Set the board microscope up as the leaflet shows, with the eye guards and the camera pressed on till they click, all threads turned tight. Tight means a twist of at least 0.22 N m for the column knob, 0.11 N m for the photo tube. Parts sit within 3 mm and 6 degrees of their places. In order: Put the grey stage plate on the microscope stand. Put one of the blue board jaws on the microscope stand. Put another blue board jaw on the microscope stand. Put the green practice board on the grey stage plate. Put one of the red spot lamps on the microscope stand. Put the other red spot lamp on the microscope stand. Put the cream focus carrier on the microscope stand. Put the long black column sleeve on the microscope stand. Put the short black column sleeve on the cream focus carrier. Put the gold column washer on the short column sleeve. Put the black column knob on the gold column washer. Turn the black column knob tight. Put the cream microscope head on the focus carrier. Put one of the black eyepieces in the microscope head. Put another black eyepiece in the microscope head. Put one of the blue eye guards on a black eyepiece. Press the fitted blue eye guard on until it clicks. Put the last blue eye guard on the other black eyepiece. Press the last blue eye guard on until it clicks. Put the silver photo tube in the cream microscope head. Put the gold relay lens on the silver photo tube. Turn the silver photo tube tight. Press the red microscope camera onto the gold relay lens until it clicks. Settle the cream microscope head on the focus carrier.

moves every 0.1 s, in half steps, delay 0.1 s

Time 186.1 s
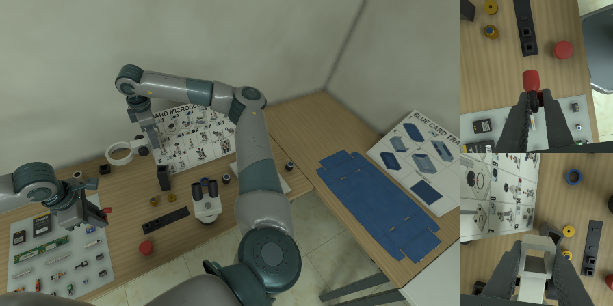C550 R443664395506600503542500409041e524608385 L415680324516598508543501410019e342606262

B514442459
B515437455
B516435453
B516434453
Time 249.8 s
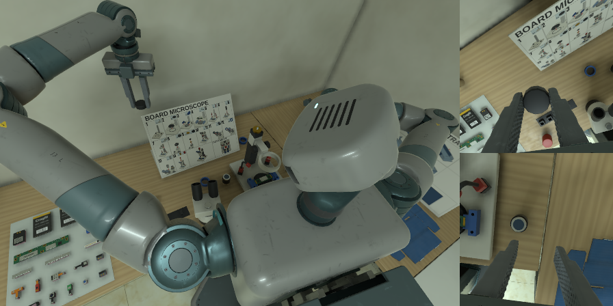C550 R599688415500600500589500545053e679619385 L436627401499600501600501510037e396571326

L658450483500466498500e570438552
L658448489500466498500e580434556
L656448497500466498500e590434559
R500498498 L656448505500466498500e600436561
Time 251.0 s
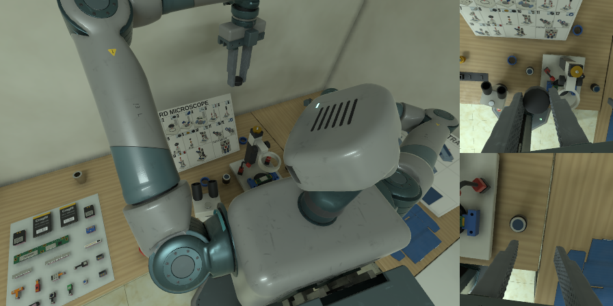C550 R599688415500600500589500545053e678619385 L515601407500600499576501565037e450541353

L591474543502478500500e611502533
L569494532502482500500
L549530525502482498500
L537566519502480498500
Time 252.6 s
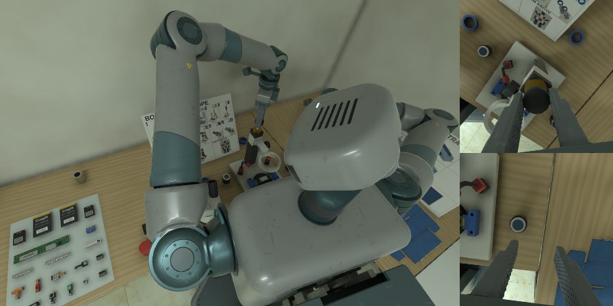C550 R599688415500600500589500545053e678619385 L540658420501600500532500595037e474561374

hold
L498498498
hold
hold
hold
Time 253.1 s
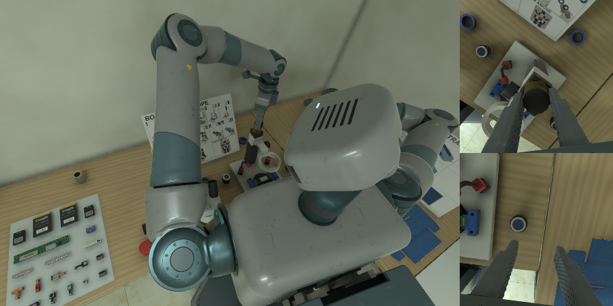C550 R599688415500600500589500545053e678619385 L540660420501600500532500595037e474561374

hold
L496496496
hold
L496498496
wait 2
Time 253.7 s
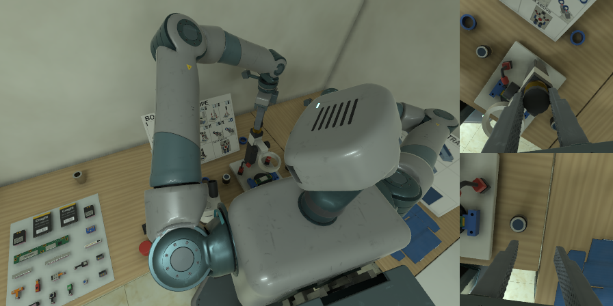C550 R599688415500600500589500545053e678619385 L540660420501600500532500595037e474561374

hold
L500500496
L500504496
L498508496502500502500
L498512498
L498512498
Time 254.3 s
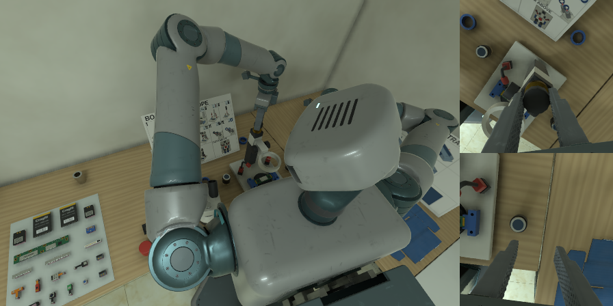C550 R599688415500600500589500545053e678619385 L540661419500600500532500595037e475562374

L500510498500500500500
hold
hold
L498500496500548498500
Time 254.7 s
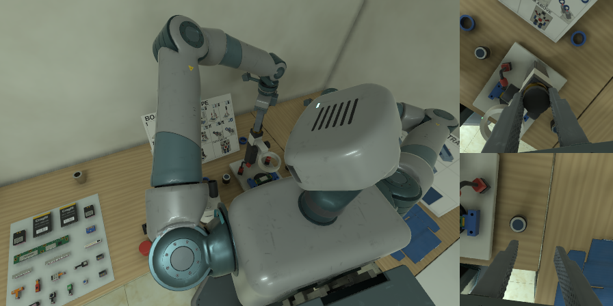C550 R599688415500600500589500545053e678619385 L540662420500600500532500595037e475562374

L498500496500598498500e478538517
L498500496498636500500
L498500496498646500500e477552521
L500500496498648500500
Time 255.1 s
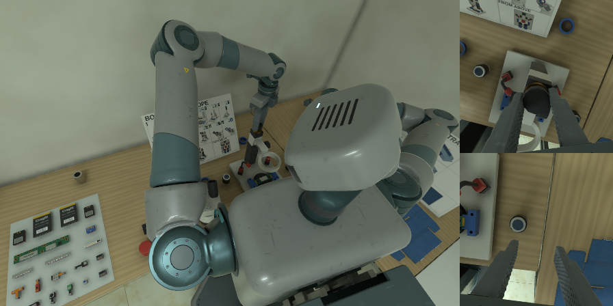C550 R599688415500600500589500545053e678619385 L540662420500600500569500573037e472566376

L500500496498650500500e483550519
L500500496498650500500
L500500496498650500500e488544514
L498500496500650500500
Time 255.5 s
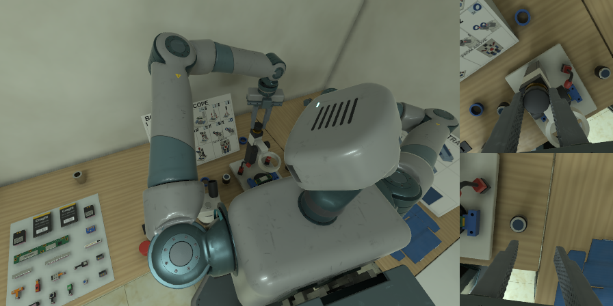C550 R599688415500600500589500545053e678619385 L540662420500600500600500494037e468574379

L498500496500650500500e492540512
L498500496500648500500
L498500496500648500500e496538510
L500500496500648500500
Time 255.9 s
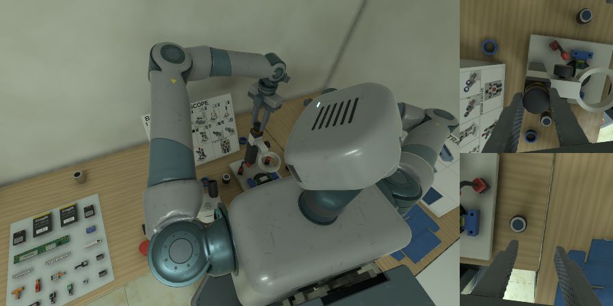C550 R599688415500600500589500545053e678619385 L540662420500600500550500413037e465582381

L500500496500650500500e496534508
L498500496500650500500
L498500496500650500500e498530508
L498500496500646500500
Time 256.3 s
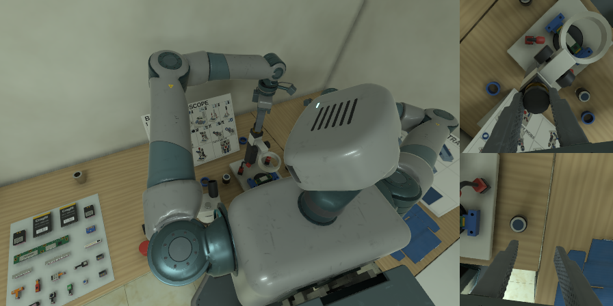C550 R599688415500600500589500545053e678619385 L540662420500600500476500403037e464586382

L498500496500644500500e500526506
L498500496500642500500
L498500496500642500500
L498500496500642500500e500522504
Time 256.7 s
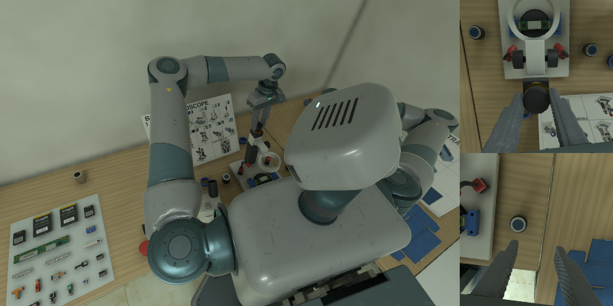C550 R599688415500600500589500545053e678619385 L540662420500600500411500455037e463590383

L498500496500642500500
L498500496500642500500
L498500496500642500500e502520504
L498500496500614500500
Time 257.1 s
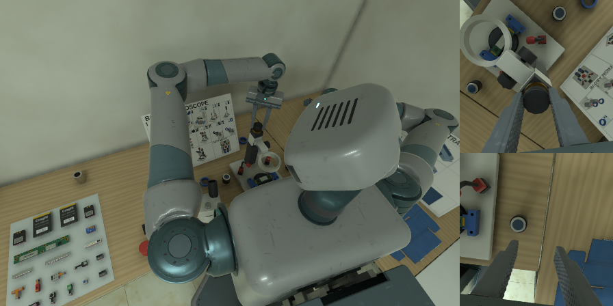C550 R599688415500600500589500545053e678619385 L540663420500600500407500536037e463594383

L498500496500568500500
hold
hold
hold
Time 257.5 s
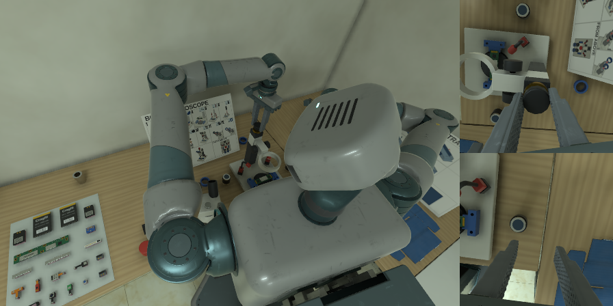C550 R599688415500600500589500545053e678619385 L540663420500600500436500576037e462595383

hold
L498500496500500500510
L498500496500500500507
hold
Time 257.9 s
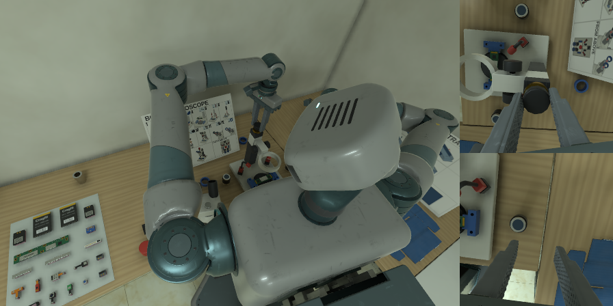C550 R599688415500600500589500545053e678619385 L540663419500600500436500577047e462595383

hold
L500498498502488500500
L500498498500446500500
L500496498500400500500e506492500
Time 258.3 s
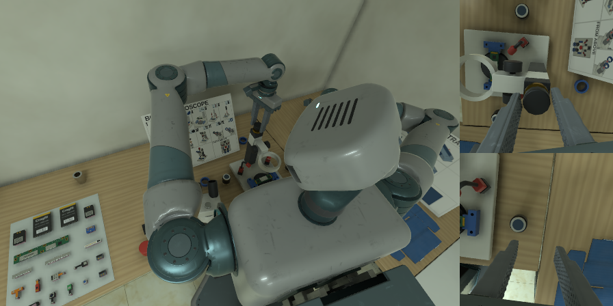C550 R599688415500600500589500545053e678619385 L540663420500600500435500576044e462595383

L498496498500370500500
L498496496500362500500e506480498
L498498496500360500500
L498498496500358500500
